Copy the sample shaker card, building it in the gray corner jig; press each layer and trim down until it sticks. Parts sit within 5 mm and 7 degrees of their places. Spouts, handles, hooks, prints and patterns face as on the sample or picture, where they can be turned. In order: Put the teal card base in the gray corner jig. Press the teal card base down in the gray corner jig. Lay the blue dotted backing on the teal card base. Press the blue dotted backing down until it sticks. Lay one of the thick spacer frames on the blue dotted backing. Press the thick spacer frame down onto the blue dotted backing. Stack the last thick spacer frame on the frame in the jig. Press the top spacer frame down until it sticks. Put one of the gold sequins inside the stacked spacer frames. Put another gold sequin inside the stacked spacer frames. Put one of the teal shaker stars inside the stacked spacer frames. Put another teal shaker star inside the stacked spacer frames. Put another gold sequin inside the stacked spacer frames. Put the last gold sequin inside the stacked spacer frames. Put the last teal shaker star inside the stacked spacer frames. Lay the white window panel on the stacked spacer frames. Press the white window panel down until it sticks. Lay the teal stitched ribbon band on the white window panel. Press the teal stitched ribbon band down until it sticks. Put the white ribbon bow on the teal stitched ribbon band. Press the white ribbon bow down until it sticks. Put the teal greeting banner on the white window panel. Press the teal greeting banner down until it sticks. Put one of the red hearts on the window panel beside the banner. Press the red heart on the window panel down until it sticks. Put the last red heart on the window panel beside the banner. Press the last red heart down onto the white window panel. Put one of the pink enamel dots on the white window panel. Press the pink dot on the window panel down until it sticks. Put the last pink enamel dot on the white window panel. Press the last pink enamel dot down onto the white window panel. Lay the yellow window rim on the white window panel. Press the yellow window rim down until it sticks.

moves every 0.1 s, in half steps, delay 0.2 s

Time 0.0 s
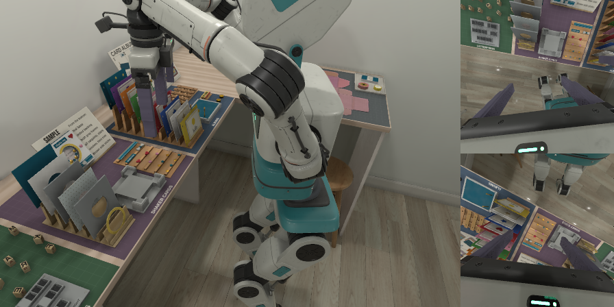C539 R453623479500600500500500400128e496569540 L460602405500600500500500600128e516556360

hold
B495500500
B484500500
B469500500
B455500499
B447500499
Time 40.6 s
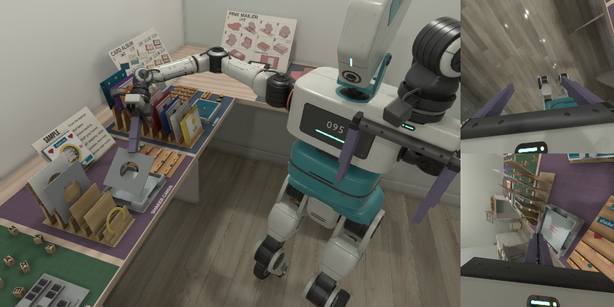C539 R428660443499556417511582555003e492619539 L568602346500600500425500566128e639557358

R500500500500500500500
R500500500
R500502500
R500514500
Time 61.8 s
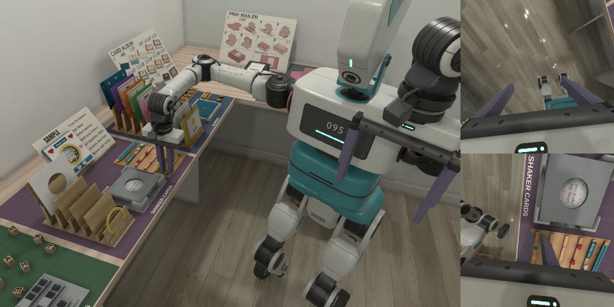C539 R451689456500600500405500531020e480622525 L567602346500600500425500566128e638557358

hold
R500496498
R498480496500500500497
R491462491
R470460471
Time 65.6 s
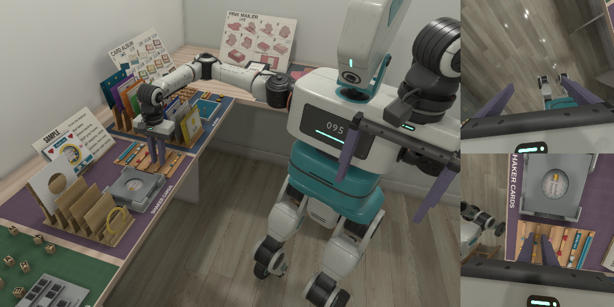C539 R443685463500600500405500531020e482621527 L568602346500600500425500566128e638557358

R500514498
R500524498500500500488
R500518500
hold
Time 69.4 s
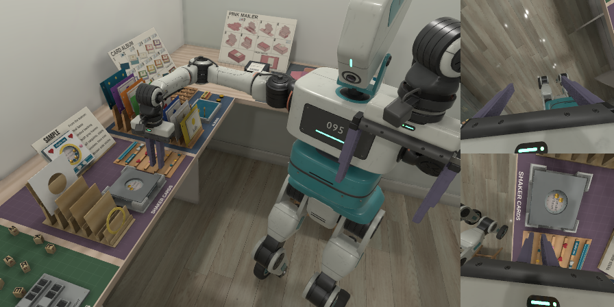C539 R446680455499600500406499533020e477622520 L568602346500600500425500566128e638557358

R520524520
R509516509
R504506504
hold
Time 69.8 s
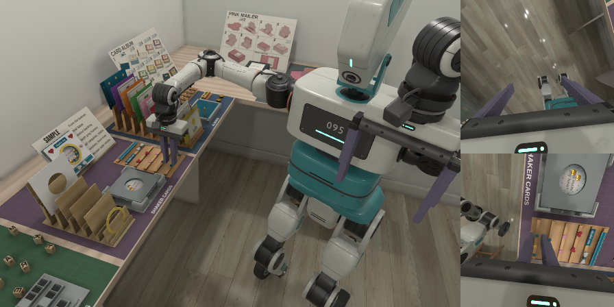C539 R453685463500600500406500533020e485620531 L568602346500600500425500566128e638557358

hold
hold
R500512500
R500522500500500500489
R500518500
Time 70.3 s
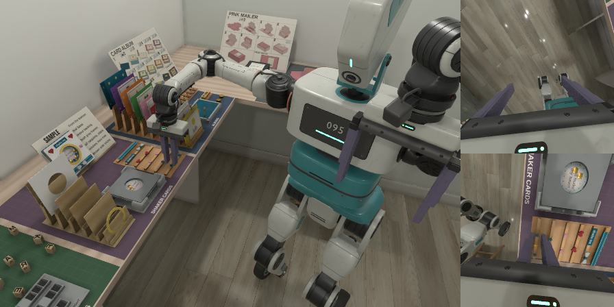C539 R454685463500600500406500533020e485620531 L568602346500600500425500566128e638557358

R500506500
hold
hold
hold
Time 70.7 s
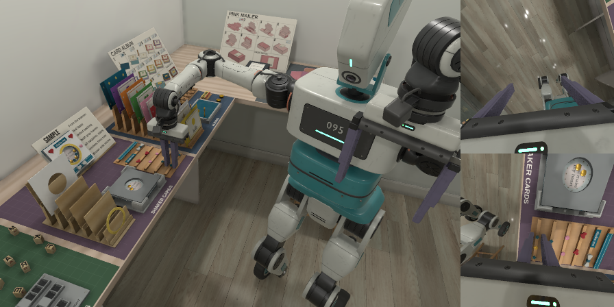C539 R454688463500600500406500533014e485620531 L568602346500600500425500566128e638557358

R498496500
R496478496500500500497
R491460485500500500506
R472462457
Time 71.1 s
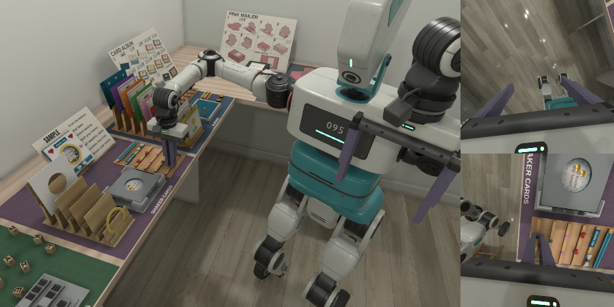C539 R453687463500600500406500533009e485620531 L568602346500600500425500566128e638557358

R452474432
R441488417500498500500
R437496412e454512408
R437500412e460502402
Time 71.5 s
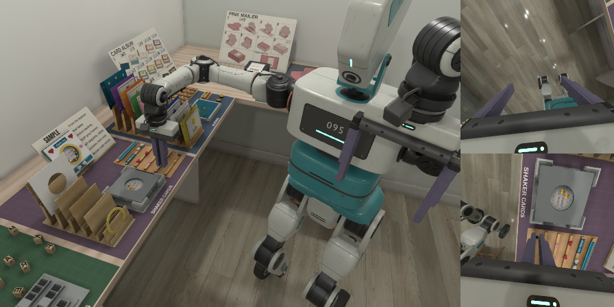C539 R446680452501600500406501533009e478622522 L568602346500600500425500566128e638557358

R441504417e470506405
R453516436e482508428
R469524459500498502500
R483516483
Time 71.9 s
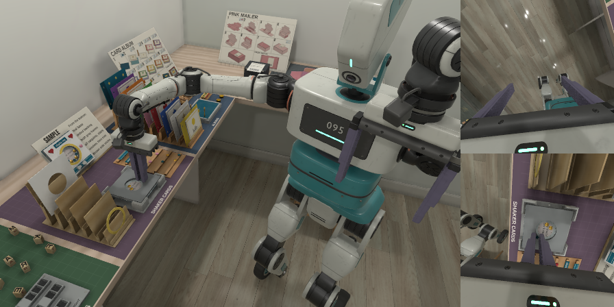C539 R433681434501600500405501532010e470624501 L568602346500600500425500566128e638557358

hold
hold
hold
R500500500500500500510
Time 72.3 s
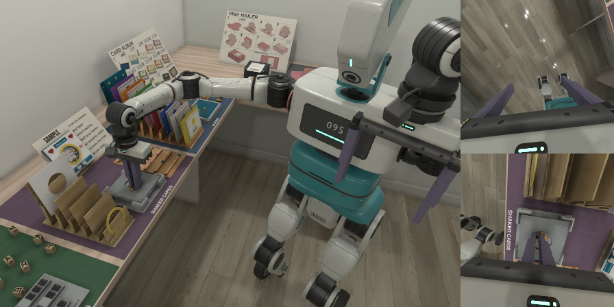C539 R430683430500600500405500531010e468625494 L568602346500600500425500566128e638557358

hold
hold
hold
hold
hold
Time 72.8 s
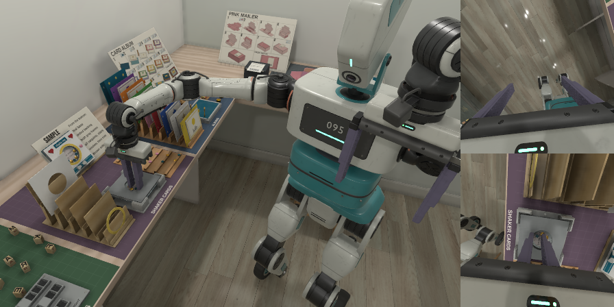C539 R430683430500600500405500531020e468625494 L568602346500600500425500566128e638557358

R502498502
R507488515
R513480533
R523484560500498500500
R531492583
R536498595500498500500
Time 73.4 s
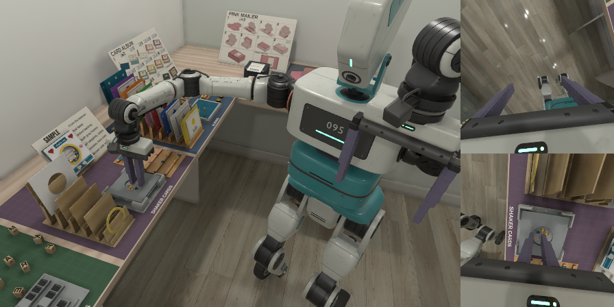C539 R432681434500600500405500531020e469624498 L568602346500600500425500566128e638557358

R538500596
R536504593500498498500
R533510585500498498500
R525520562500498498500
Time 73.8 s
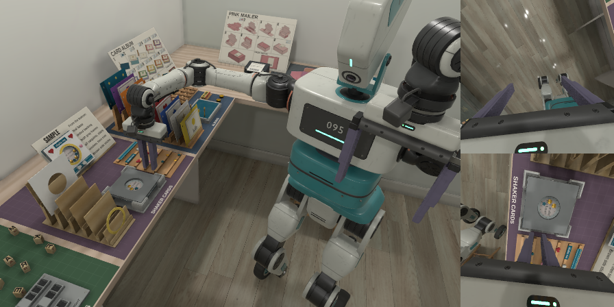C539 R439680453499600500405499530020e476622518 L568602346500600500425500566128e638557358

R515526535
R505520516
R501510506
hold
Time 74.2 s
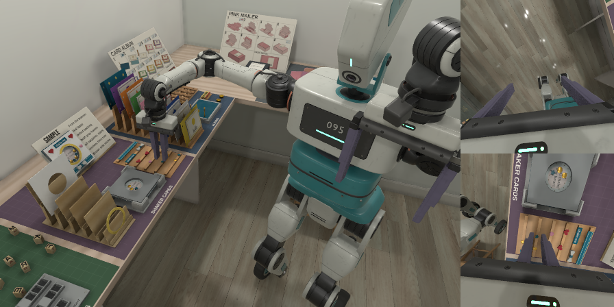C539 R445684467500600500404500529020e485620531 L568602346500600500425500566128e638557358

hold
hold
R500512500
R500520500500500500489
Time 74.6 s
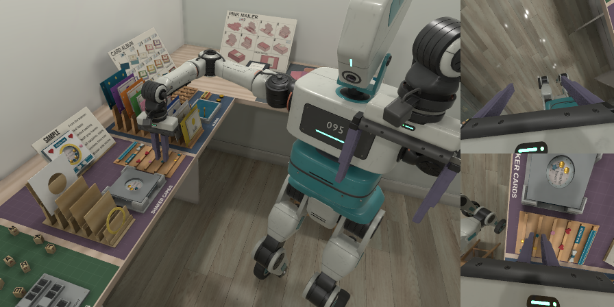C539 R445685468500600500404500529020e485619532 L568602346500600500425500566128e638557358

R500516500
hold
hold
hold
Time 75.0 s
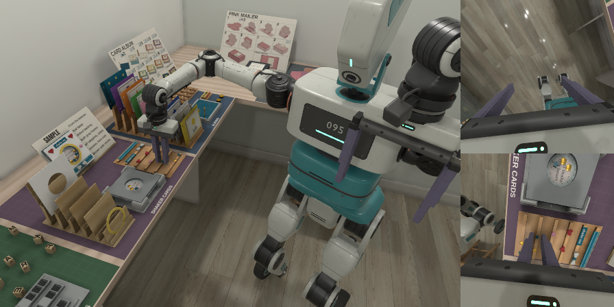C539 R445688468500600500404500529020e485620531 L568602346500600500425500566128e638557358

hold
R500496500
R498478496500500500497
R493460485500500500506
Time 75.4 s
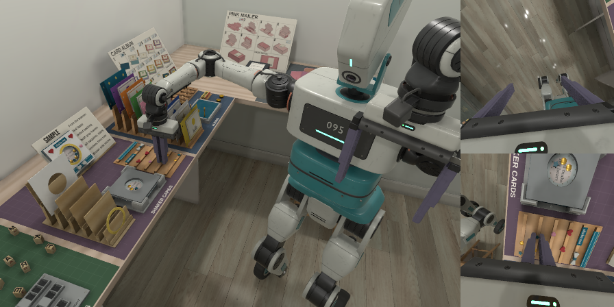C539 R445688468500600500404500529010e485620531 L568602346500600500425500566128e638557358

R478462456500502500500
R464474429
R455488412
R454496406500502502500e452510408
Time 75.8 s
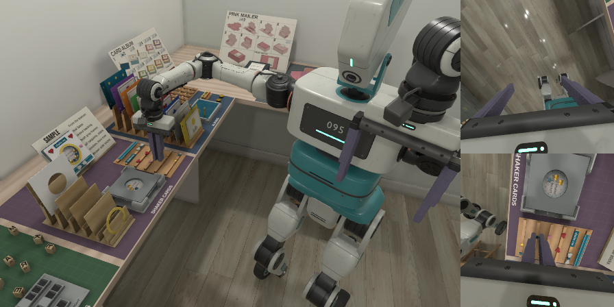C539 R442681461500600500404501529009e482620527 L568602346500600500425500566128e638557358

R454500406
R455504412500502502500
R468516433500502502500
R478522458
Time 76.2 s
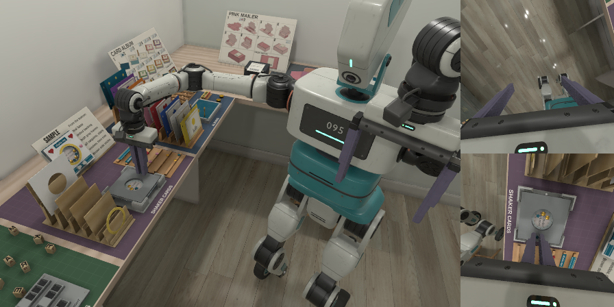C539 R432680441501600500405501530009e471623507 L568602346500600500425500566128e638557358

R490516481
R496506496
hold
hold
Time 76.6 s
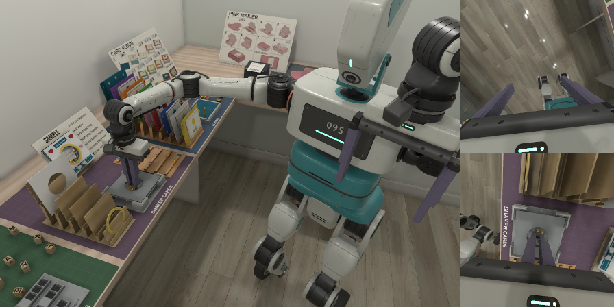C539 R428683433500600500405500531009e469625496 L568602346500600500425500566128e638557358

R500500500500502500511
hold
hold
hold
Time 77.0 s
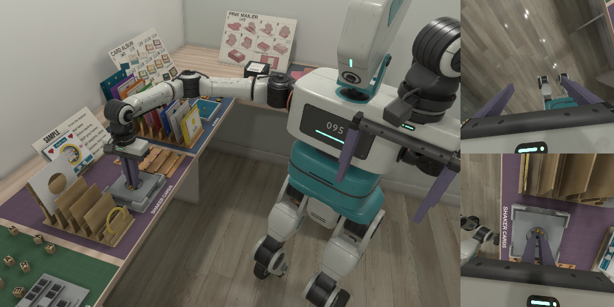C539 R428683433500600500405500532010e469625496 L568602346500600500425500566128e638557358

R502498502
R509490511
R518480526
R534482547
R549490564
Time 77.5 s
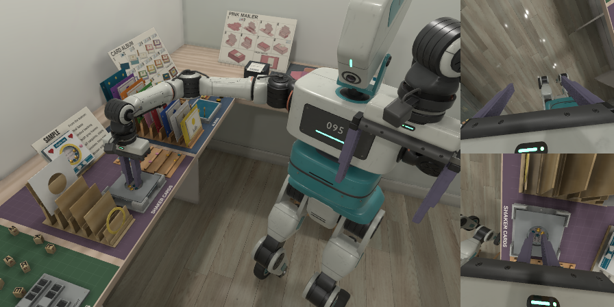C539 R429683434500600500405500532020e469625497 L567602346500600500425500566128e638557358

R556498573
R558500575
R558500577
R558502577
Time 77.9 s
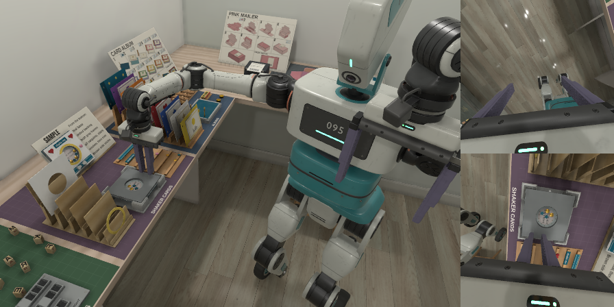C539 R438680447499600500405499532020e474623513 L568602346500600500425500566128e638557358

R556506573
R552514567
R538520547
R522524528
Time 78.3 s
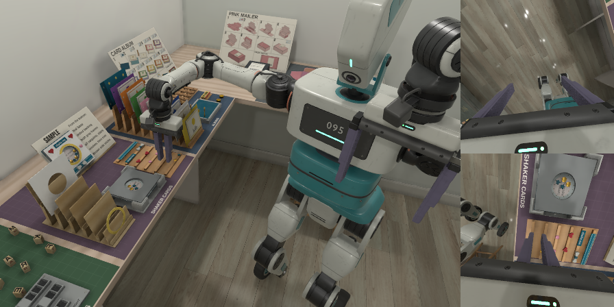C539 R450680463499600500405499532020e484620531 L568602346500600500425500566128e638557358

R507518513
R502508504
R500502502
hold
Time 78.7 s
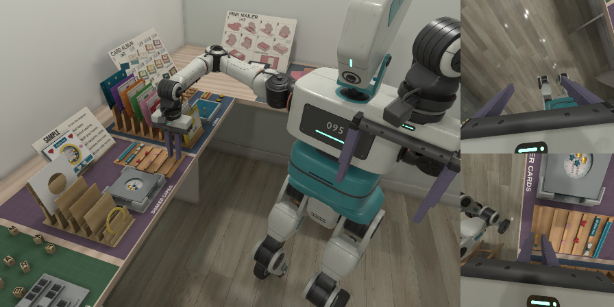C539 R456685471500600500405500532020e491617538 L568602346500600500425500566128e638557358

R500500500
hold
R500502500
R500514500
R500522500
R500516498
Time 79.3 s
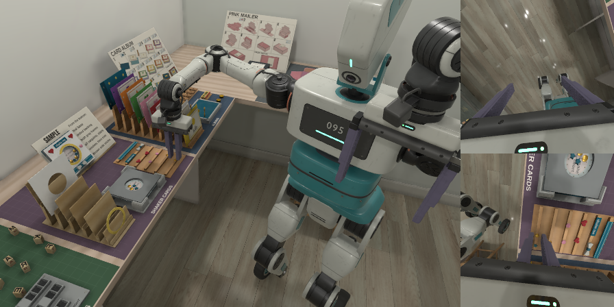C539 R456685471500600500405500532020e491617538 L568602346500600500425500566128e638557358

hold
hold
R500500500500500500488
hold
